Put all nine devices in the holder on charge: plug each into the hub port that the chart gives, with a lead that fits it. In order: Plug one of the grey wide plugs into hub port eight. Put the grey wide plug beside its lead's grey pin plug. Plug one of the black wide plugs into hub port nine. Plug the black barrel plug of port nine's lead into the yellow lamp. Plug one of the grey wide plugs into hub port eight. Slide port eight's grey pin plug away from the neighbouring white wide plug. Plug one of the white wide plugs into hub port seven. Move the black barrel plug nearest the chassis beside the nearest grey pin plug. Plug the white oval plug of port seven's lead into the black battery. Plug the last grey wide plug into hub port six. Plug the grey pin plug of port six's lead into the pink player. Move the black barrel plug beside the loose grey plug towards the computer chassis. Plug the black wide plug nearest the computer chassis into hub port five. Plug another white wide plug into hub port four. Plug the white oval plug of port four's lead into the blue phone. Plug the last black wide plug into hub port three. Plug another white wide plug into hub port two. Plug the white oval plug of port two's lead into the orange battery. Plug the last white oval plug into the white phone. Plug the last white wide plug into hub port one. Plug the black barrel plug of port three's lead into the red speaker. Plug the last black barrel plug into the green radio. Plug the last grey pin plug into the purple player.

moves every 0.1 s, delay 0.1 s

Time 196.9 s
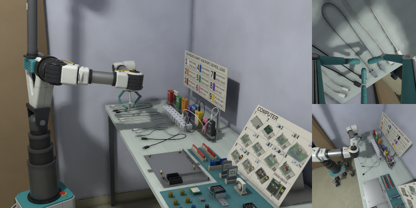C518 R460696798500600500420500440024t500482668i516509668m484509668e472621706

R467519501
R477521501
R485519500
R493515500
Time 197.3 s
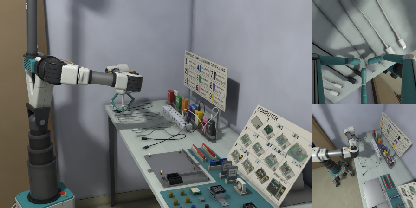C518 R450702798500600500421500439024t500482668i516509668m484509668e471624709

R497510500
R499505500
R499503500
hold
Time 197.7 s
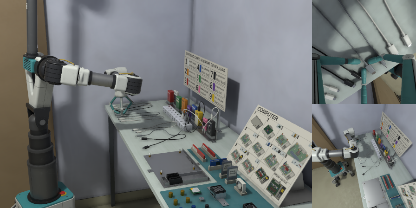C518 R448707798500600500421500439024t500482668i516509668m484509668e470627709

hold
hold
hold
Rt500505500i496498500m505498500
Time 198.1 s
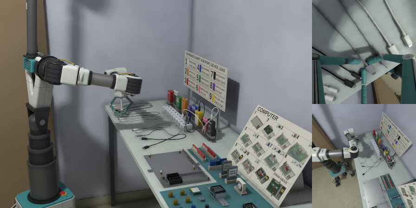C518 R448707798500600500421500439023t500482668i515509667m484509668e470627709

hold
Rt500505500i496498500
Rt500505500i496498500m505497499
Rt500505500i500500501m501500499
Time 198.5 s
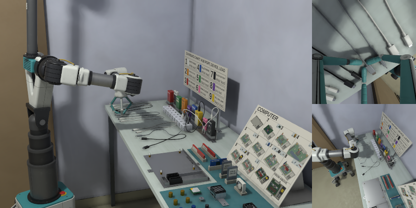C518 R448707798500600500421500439014t500488667i512507667m488507668e470627709

Rt500505500i501501500
Rt500505501
Rt500504501
Rt500499500i498499500m501499500
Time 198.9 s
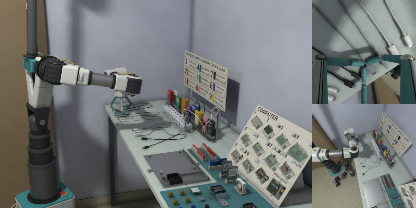C518 R448707798500600500421500439010t500495667i513507667m488507667e470627709

Rt500500498i495498498m504497498
Rt500502497i493496497m506496497
Rt500504498m507497497
hold
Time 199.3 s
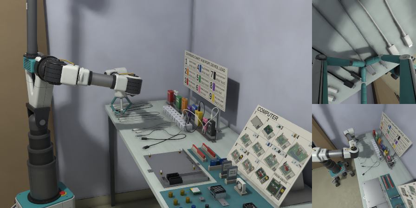C518 R448707798500600500421500439006t500496665i511505667m489504667e470627709

hold
R499500501t500502499i494498497
hold
Rm506498498
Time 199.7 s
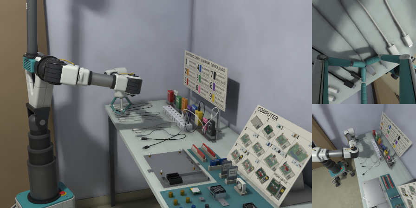C518 R448707798500600500421500439004t500498665i511505667m490504667e470627709

R499500500
hold
hold
hold
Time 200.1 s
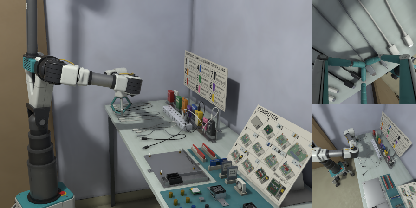C518 R448707798500600500421500439004t500498665i511505666m491504667e470627709

hold
hold
hold
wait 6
R499496500
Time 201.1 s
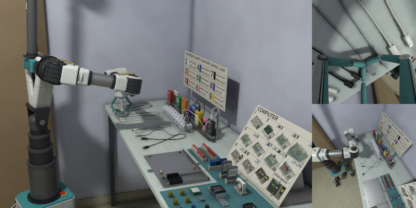C518 R448707798500600500421500439004t500498665i511505666m491504667e470627709

R499492500
R499486500
R499481501
R499476501
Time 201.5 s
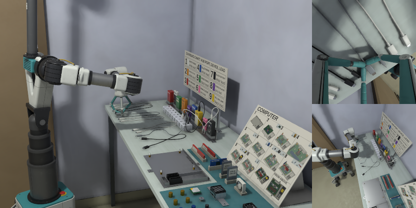C518 R448705798500600500421500439004t500498665i511505667m491504667e470627709

R498475500
R498481500
hold
hold
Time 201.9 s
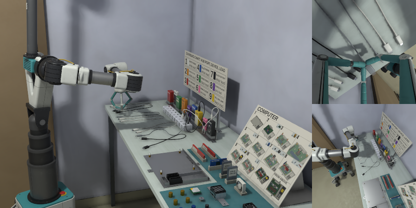C518 R448698798500600501421500439004t500498665i511505667m491504667e471623709

hold
R499498500
hold
R503492499500500499500
R509482499501501498500
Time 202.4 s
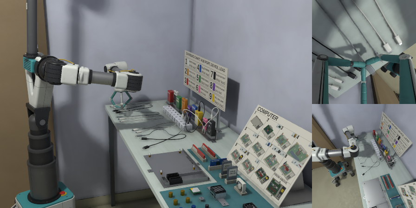C518 R448698798500600500421500439004t500498665i511505667m491504667e471623709

R520471496501502494500
R532465491502503488500
R542465486503504483500
R548469482504505480500
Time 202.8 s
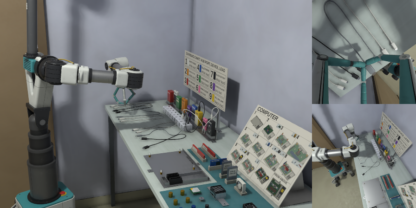C518 R456689797508600502420507441004t500498665i511505667m491504667e472619707

R549474481505505478500
R548479481506506477500
R546482482506505477500
R545485481506506477500e503495473
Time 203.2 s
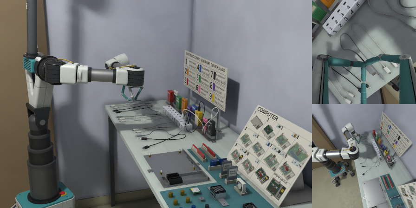C518 R474681791532595507421530447004t500498665i511505667m491504667e474614699

R544487482507505477500
R543489482507505477500
R543490482507505477500
R542492483507505477500
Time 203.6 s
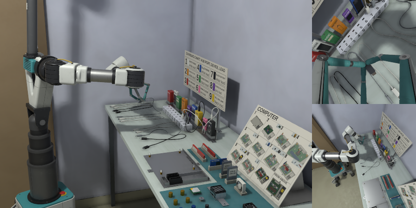C518 R491676785555583511429553454004t500498665i511505667m491504667e475613690

R543493483508504477500
R543494483508504477500
R544496482509503477500
R545497482509503477500
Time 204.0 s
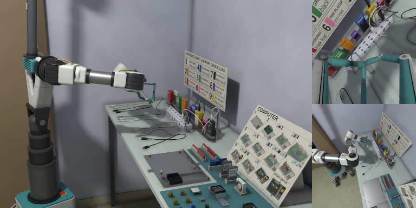C518 R506673779574566514442573463004t500498665i511505667m491504667e474616683

R547500482509503477500
R550501482509503477500e496512480
R553505483509502477500
R556508483509501477500
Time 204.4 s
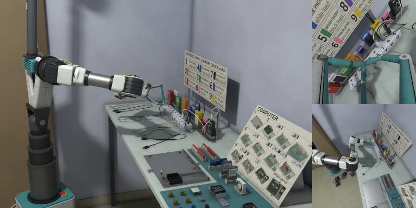C518 R524672774589544516461588473004t500498665i511505667m491504667e473620675

R556514485508501480500
R552519488506500484500
R543521493503500489500i493498498
R531520498
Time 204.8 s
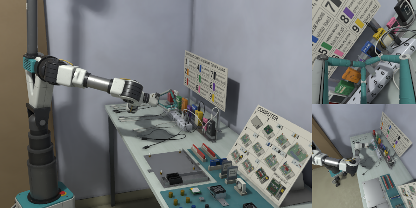C518 R542676769596523517481596481004t500498665i511505667m491504667e472625672

R519515500
R509508501
hold
hold
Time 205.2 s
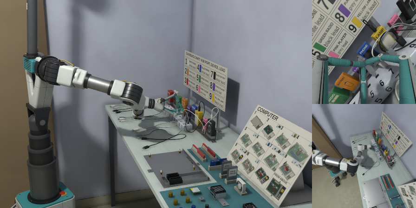C518 R549680769597519517484597481004t500498665i511504667m491504667e471629674

hold
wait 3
R498498500500501501500
R497498499500503502500
R496499498499505503500
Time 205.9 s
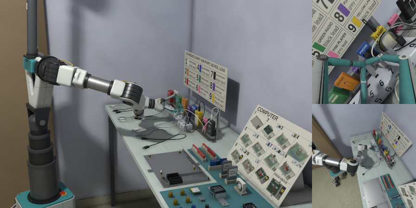C518 R549681769597520517483597481004t500498665i511504667m491504667e471629674

R495500497499506503500
R496500498
R499501500500503502500
R501502502
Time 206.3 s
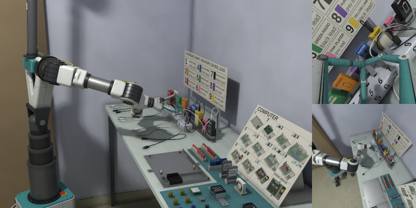C518 R548681768597523512480596481004t500498665i511504667m491504667e472629676

R502503503
R502504503
R502504503
R502503503
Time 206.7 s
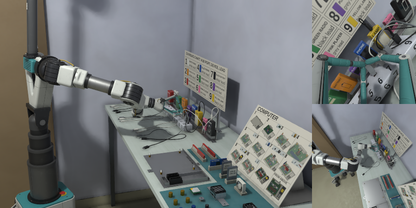C518 R549683768597524511478596482004t500498665i511504667m491504667e472630677

R502503503
R502503502e500500504
R501503501e500499504
R500503500
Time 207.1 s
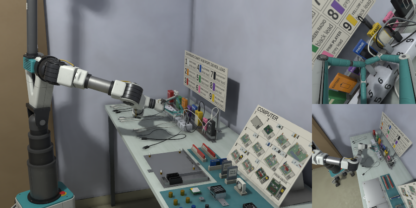C518 R550684769597524511478596482004t500498665i511504667m491504667e472630679

R499502500
R499502500
hold
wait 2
R498501501498499501500
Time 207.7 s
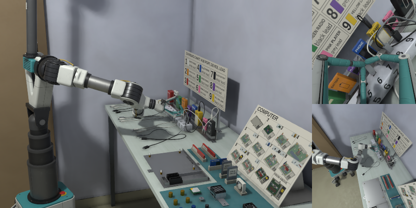C518 R550685769597524510478596481003t500497665i511503667m491502667e472630679

R496501501496498505500
R494501502494496508500
R493500502492496511500
R492500503492496512500
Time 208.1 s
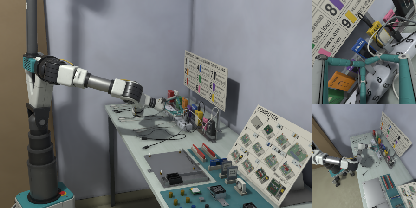C518 R550685769595530511473594477003t500497665i511503667m491502667e472628679

R492501503492496512500
R491501503492496511500
R491502503491496511500
R492503502491495512500
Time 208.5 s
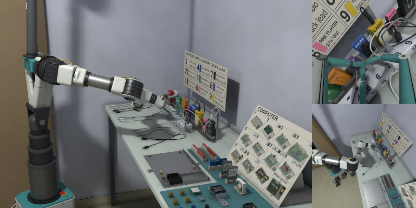C518 R548686770590543512463587467003t500498665i512503668m491501667e473624677

R493504502491496512500
R494506501494497509500
R495508499
R497510498
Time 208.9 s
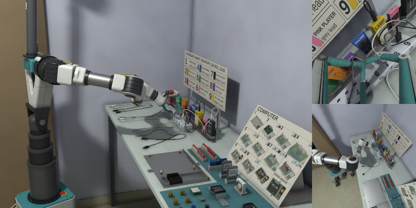C518 R546687771584553512455579459003t500498664i513502668m491500667e473620677

R497511498
R498512498
R498512498
R498514498
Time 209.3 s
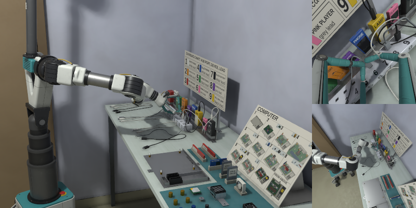C518 R545688771583554512455579458005t500496665i514499667m491501667e473620677

R498514498
hold
hold
hold
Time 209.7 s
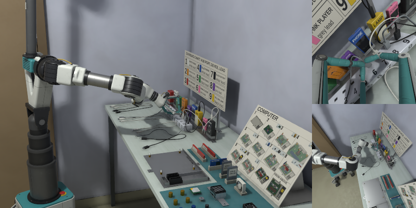C518 R545689771583554512454579459005t500496665i514499667m491500667e473621677

hold
R499506499t500504499i492500497
R498502500500500500500t500502500i493501498m504503498
R498501500t500494501i498504499m499505499
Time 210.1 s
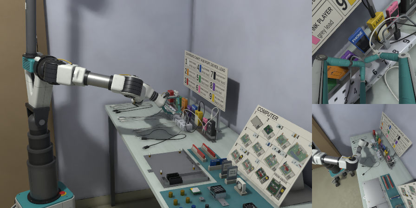C518 R545689771583555512454579458005t500496665i514499667m491500667e473621677

Rt500488502i502506500m494508501
R498500500t500486503i503507501m493508502
R497500500500500499500t500490502i503508502m492509503
R496500500t500496501i502508502m492509503
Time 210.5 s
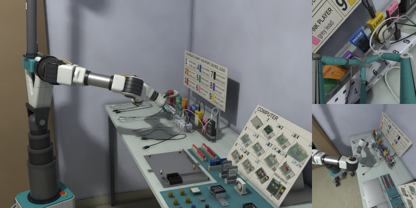C518 R545689771583555512454579459017t500484668i516503666m489503666e473621676

R496500499i501508502m493510503
R494500499t500501500i500509502m493509503
R493500499i500508502m494509503
R490499499i499507501
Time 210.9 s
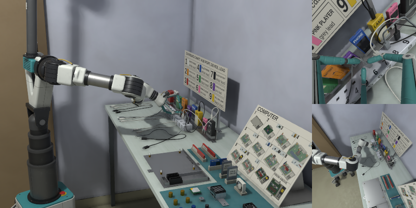C518 R545688771583554512454579459024t500482668i517508667m484508667e473621676

R489497499i499501500
R486495498i499496499e500497496
R485493498m497506502e500496495
R484489498m501499500e500495495
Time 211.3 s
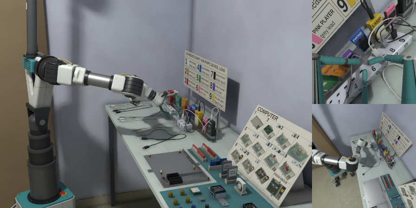C518 R542688770583555512454579459028t500482668i516511668m481515669e473620675

R483487498i500499500m504495499e500495495
R484481499i500499500m504494498
R484475500500500501500
R475468504499500505500
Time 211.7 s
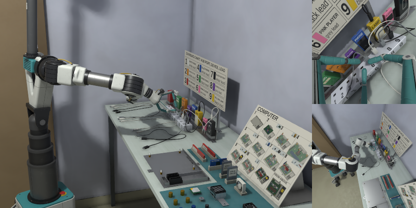C518 R537683770583554512455579459024t500482668i516509668m484510668e473618674

R464466507498500510500
R455472511496499515500
R451481513494498520500
R451490514493497522500
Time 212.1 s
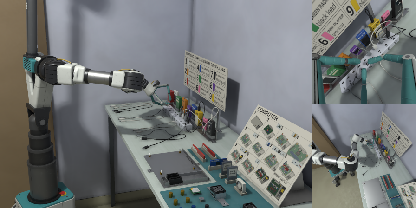C518 R526674772576564512446573457023t500482668i516509668m484509667e474613673

R453497513493497524500
R455502513493496524500e502484516
R457505513493496525500
R459508512493495525500
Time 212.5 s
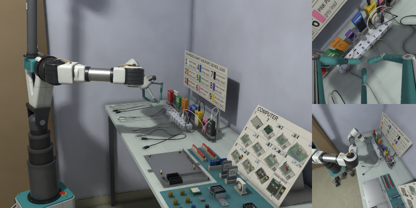C518 R510675776557582509432553450023t500482668i516509668m484509667e474608678

R459510512494495525500
R459512512494495524500
R459514512494495524500
R457518512495494524500
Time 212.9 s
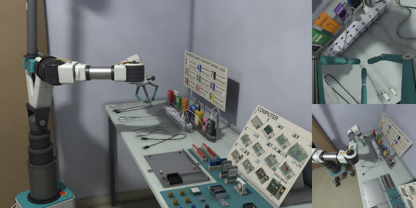C518 R495680780532594505423529443023t500482668i516509668m484509667e475605684

R456522512495494524500
R455527511496495521500
R457529511497495517500
R464528508
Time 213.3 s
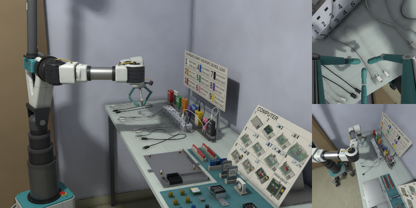C518 R479688783507600501423506437023t500482668i516509668m484509667e475607690

R474523505500498506500
R484515502
R492507500500500501500
hold
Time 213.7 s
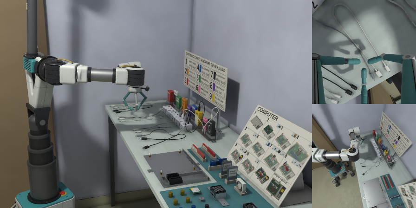C518 R471695785500600501424500435023t500482668i516509668m484509667e475612693

hold
R499499500
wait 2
R491501501e500498501
R482503501
R471507502
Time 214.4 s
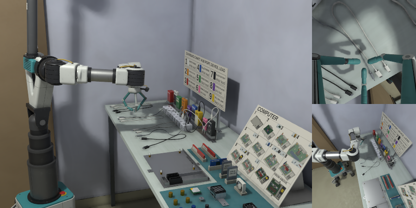C518 R470696785500600500424500435023t500482668i516509668m484509667e475612694

R465510502
R464515502500499500500
R469519502
R477520501
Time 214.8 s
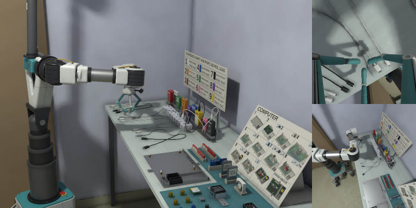C518 R461699786500600500424500435023t500482668i516509668m484509667e474614696

R487519500
R493514500
R497510500
R498506500
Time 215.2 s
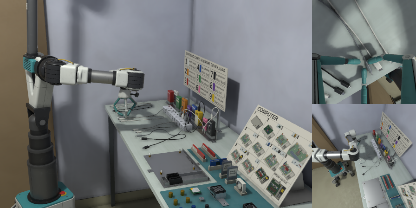C518 R455705786500600500424500435023t500482668i516509668m484509667e474618697

R499503500
hold
hold
Rt500503500i498499501m502499500
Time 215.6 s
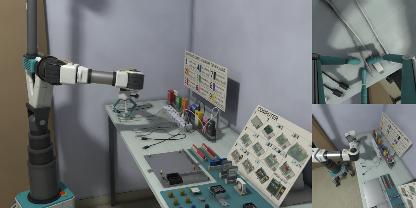C518 R455707786500600500424500435023t500482668i515509667m484509667e474619697

Rt500505500i496498501m504498500
Rt500505500m504498500
Rt500505500i496498500m504497500
Rt500505500i495498500m504497500
Rt500505500i495498500m504497500
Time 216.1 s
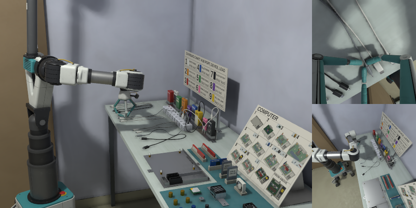C518 R455707786500600500424500435013t500488667i511506668m488507667e474619697

Rt500505500i500501500m500501500
Rt500505500i501501500
Rt500505500
Rt500505500
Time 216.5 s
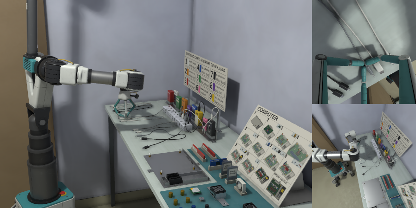C518 R455707786500600500424500435007t500494667i510506668m489506668e474619697

R498500500t500505500
Rt500501499i498499499m502499499
Rt500502498i495497498m505497498
Rt500504497i493495497m507496497
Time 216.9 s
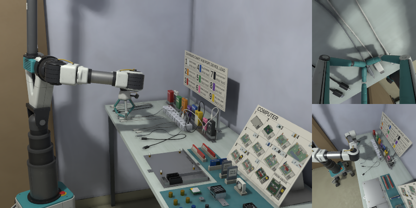C518 R455707786500600500424500435005t500499668i511507668m489506668e474619697

Rt500504498m505497498
Rt500502499i496498499m501499499
Ri497498499
Rt500503499i496498498m502499499
